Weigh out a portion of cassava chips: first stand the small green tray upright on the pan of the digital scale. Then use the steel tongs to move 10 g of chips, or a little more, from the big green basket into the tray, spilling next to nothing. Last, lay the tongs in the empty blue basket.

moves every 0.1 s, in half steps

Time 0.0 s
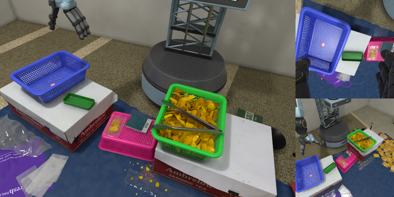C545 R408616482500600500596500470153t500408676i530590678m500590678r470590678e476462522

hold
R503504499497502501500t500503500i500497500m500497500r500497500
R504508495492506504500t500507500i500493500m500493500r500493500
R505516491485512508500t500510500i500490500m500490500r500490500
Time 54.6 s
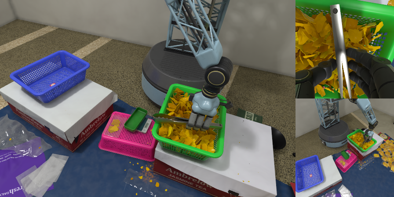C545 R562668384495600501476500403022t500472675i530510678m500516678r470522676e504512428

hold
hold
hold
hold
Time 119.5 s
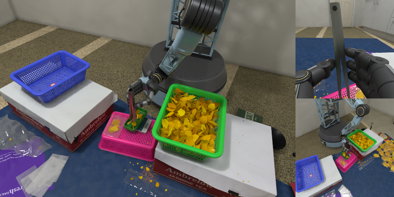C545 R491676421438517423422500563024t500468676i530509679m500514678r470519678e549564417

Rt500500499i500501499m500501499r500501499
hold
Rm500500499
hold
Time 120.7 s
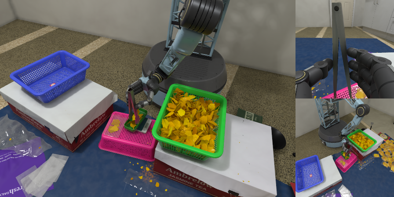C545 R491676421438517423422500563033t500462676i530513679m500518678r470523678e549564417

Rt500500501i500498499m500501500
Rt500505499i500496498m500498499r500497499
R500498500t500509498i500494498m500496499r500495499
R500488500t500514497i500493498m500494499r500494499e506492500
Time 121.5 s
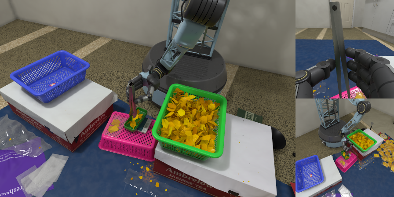C545 R491667421438517423422500563023t500468675i530508678m500514677r470519678e550557417

R500456500t500500501i500497500r500499500e500458500
R499460502m500500501e499462502
R499458502i500498500e500458500
R500458500t500502499e500460500
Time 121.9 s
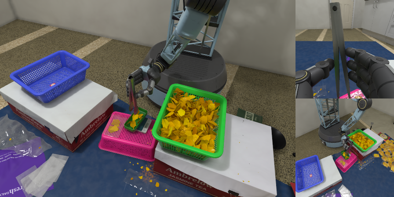C545 R491658421438518423422500563027t500465676i530509679m500515678r470519678e550548417

R500464500r500499500e499464502
R500462500t500502499i500498499e499462502
R500456500r500499500e500458500
R500458500t500502500e500458500
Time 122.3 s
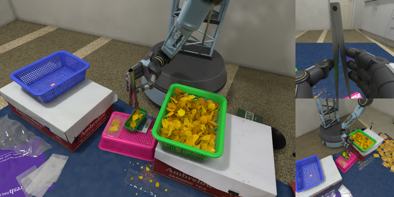C545 R491649421438517423422500563028t500464676i530509679m500515678r470520679e550539417

R500466500i500498499e499466502
R500478500m500500499e501476504
Rr500499499
hold
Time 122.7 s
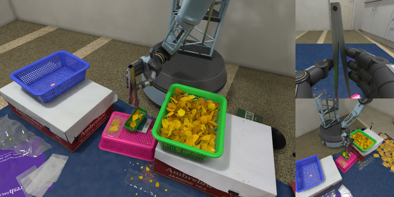C545 R491645421438517423422500563030t500463676i530510679m500516678r470520679e550533417

Rt500503499m500499500
hold
hold
R494500506506498495500t500504499
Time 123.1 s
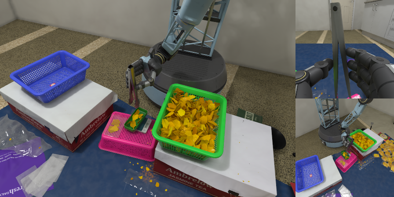C545 R491646421438518423422500563030t500463676i530510679m500516678r470521678e550534417

R487500515511496491500t500508498i500496498m500497499r500497499
R478500524517496486500t500512497i500494497m500495498r500495498
R471504531522494484500t500514497i500493497m500494498r500493498
R469504532524494482500i500493497
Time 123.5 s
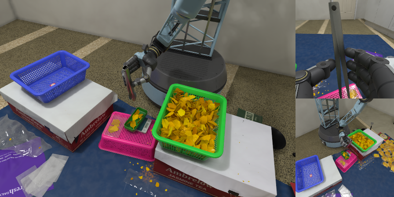C545 R487646426443532424420500560022t500468675i530508678m500513677r470518677e547529416

R470502530524494482500i500494498m500495499r500495499
R475500526519496485500t500507498i500494498m500495499r500495499e492472493
R482500517514498490500t500507499i500494499m500495499r500495499e498478493
R491500510508498494500t500507498r500495499
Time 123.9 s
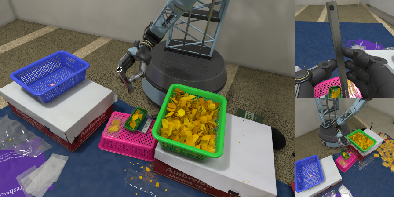C545 R481647431450549428418500557014t500472675i530504677m500510677r470515677e545523415

Ri500495499m500496499r500495499
Rt500508498i500494498
Rm500496499
R498500499502502501500
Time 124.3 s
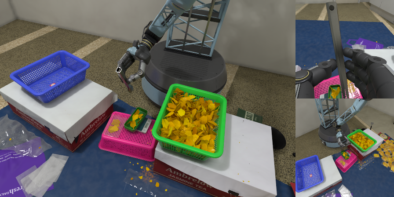C545 R481647432451550429418500557014t500472675i530503678m500509677r470514677e545523415

R491496503508504500500t500509498r500495499
R479492508512504502500
R465488512520506502500
R453486515529508503500t500510497i500494498m500495498r500495498e506450487
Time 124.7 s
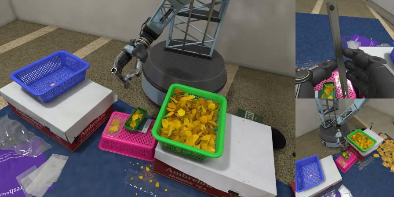C545 R475646434447557437420492560014t500472675i530503678m500509677r470514678e545518413

R445482516532510504500e513444485
R442482519535512502500e515442486
R442482519537514503500
R440480519536514505500
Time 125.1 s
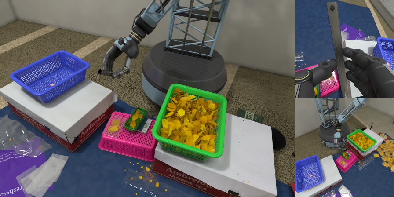C545 R463643438441569458426475562014t500472675i530503678m500509677r470514678e547506411

R438480518536512505500
R440482517537512503500e513458493
R440482517537514503500e516470495
R440484517537514503500e521480494
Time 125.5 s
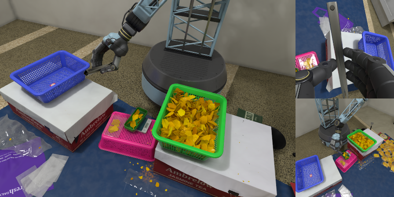C545 R449639443437575482432457559014t500472675i530503678m500509677r470514677e549497409

R438484518537514503500
R438482518536512505500
R440482517536512505500
R440484517536512505500
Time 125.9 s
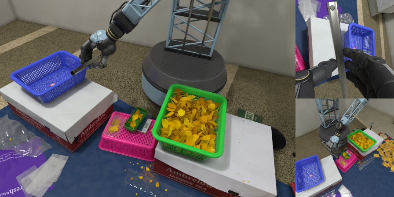C545 R436636448434575507438440551014t500472675i530503678m500509677r470514677e550497409

R438486516534512504500
R438486518533512502500
R433490521523508499500
R430494522512504495500
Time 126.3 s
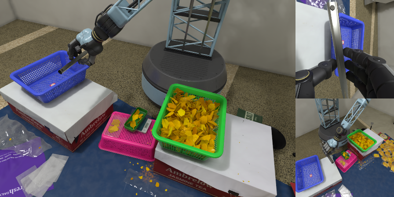C545 R422634452435571526441431543014t500472675i530503678m500509677r470513677e546501410

R433498525499500491500
R438500525489496488500
R440500523485494487500
R445500521483494486500e377440558
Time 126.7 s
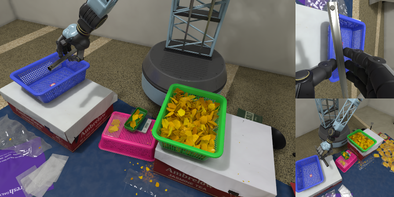C545 R409634457441578520435439546014t500472675i530503678m500509677r470513677e522491418

R452500519483494488500e385440565
R457502518483496488500e384440577
R457504518485496489500e388446584
R457500516485494489500e397450587
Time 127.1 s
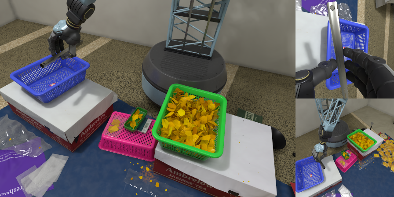C545 R399635461447584509429450550014t500472675i530503678m500509677r470513677e498480433

R461500517485496489500e402458593
R462502515485496489500e405460602
R464502516485496489500e409464610
R464500514487496490500e418474608
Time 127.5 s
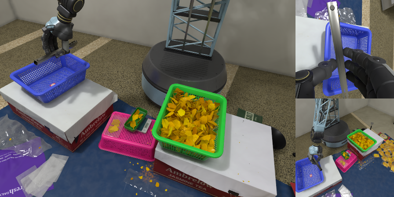C545 R392635464452588499425460552014t500472675i530503678m500509677r470513677e479473453

R467500513488496490500
R469502511488496490500
R471502514488496490500
R469502513488496492500
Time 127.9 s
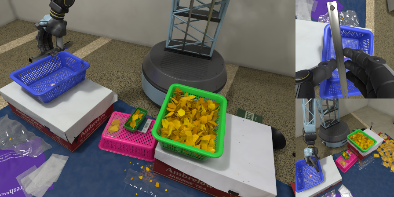C545 R384636467459591490420470553014t500472675i530503678m500509677r470513677e464469476

R469500511488496492500
R473502513488496490500
R472502514488496492500
R471502512488496492500
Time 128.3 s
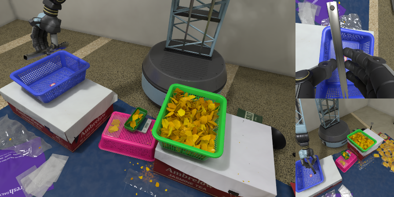C545 R378637469465592482418479553014t500472675i530503678m500509677r470513677e454471502

R472502510488496492500
R469502513488496492500
R466504515488496492500e486566626
R461504517487496490500e496572614
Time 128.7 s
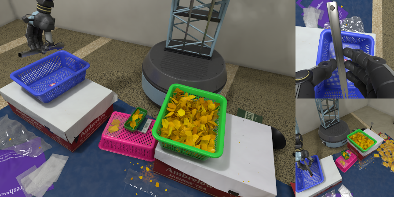C545 R370637472471592474415488552014t500472675i530503678m500509677r470514677e450482529

R459504517485496489500
R462504515484496491500
R469504513486496491500
R481502509491498495500
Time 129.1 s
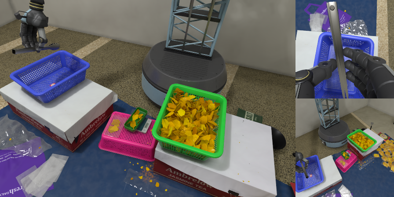C545 R362638475479591464413499550014t500472675i530503678m500509677r470514677e451499547

hold
R501500498498500499500
hold
hold
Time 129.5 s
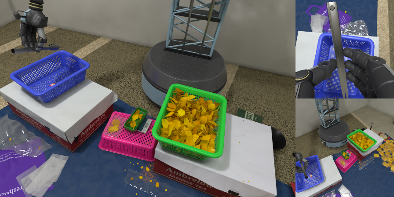C545 R362638475479591463413500550014t500472675i530503678m500509677r470514677e451501548

hold
R500504500
R500514500e499510496
R502528501e499524497
R503542499e500540500
